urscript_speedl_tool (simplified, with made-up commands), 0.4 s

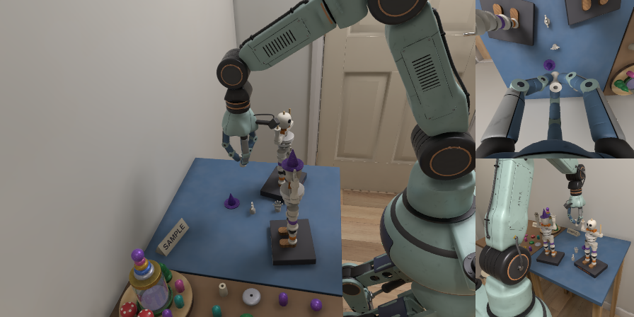R -32 542 751, -1 100 0, -73 0 -68, 9, tips 0 -11 147, 12 7 147, -11 7 147. Base. Camera 1549, -5 59 81, 100 8 0

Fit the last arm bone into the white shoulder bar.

speedl(in_tool([-0.011, -0.191, -0.144, 0.02, -0.01, -0.33]), a=5)
rq_move(255)
set_thumb([0.000, 0.000, 0.000])
set_index([0.000, 0.000, 0.000])
set_middle([0.000, 0.000, 0.000])
set_base([0.000, 0.000, 0.000])
